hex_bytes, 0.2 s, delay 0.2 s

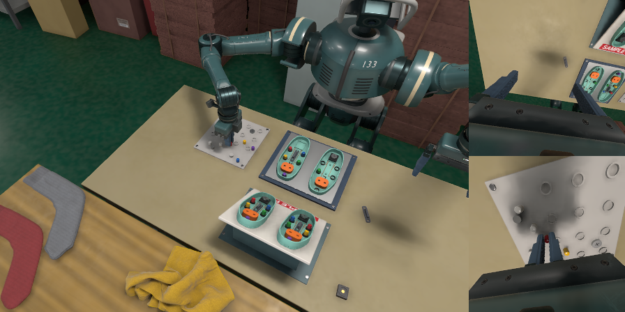R -26 870 783, 1 100 1, 49 -1 87, 10. L 488 627 433, 0 100 1, -86 -1 52, 110. Base. Camera 897, -1 77 63, 100 1 0

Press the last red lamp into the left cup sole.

6E9840663800800800FFD800800800800800800000800800800
